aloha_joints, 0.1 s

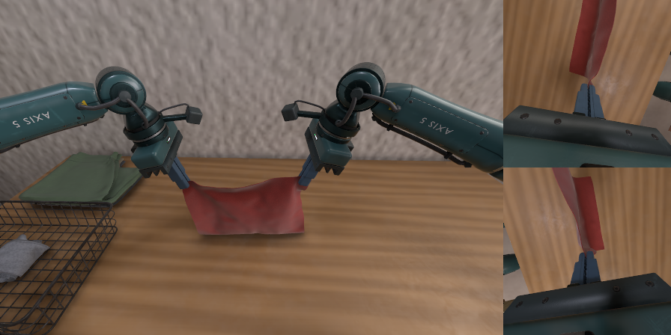R joints 88 38 -72 99 -90 90 -30, 494 -113 1027, 16 25 -96, 99 0 16, 2. L joints 98 45 -87 101 -81 81 -35, 490 148 1022, 14 -25 -96, -99 0 -15, 2. Torso joints 367. Base. Head 0 34. Camera 118 0 1313, 83 0 -56, 0 -100 0
[1.718, 0.793, -1.514, 1.764, -1.416, 1.418, -0.603, 0.02, 1.530, 0.667, -1.250, 1.736, -1.570, 1.570, -0.524, 0.02, 0.367, 0.000, 0.000, 0.000, 0.002, 0.600]

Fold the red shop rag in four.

[1.696, 0.833, -1.523, 1.854, -1.435, 1.395, -0.555, 0.02, 1.498, 0.705, -1.256, 1.827, -1.580, 1.551, -0.474, 0.00, 0.367, 0.000, 0.000, 0.000, 0.002, 0.600]
